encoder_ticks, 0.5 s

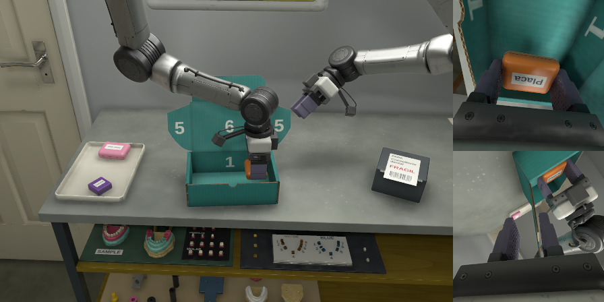R joints 5 50 -53 108 90 -62 -63, 212 -166 163, -40 68 -61, -90 -16 41, 30. L joints 25 6 -114 98 21 -83 28, 76 -51 74, 0 0 -100, 99 10 0, 67. Torso joints 725. Base. Camera -780 -22 704, 82 5 -57, 5 -100 0
2100,2613,1440,3276,3073,1341,1330,30,2334,2119,754,3166,2285,1107,2371,67,725,0,0,2048

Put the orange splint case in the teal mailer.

2100,2613,1441,3276,3073,1341,1329,30,2306,2107,749,3055,2268,1192,2347,82,725,0,0,2048
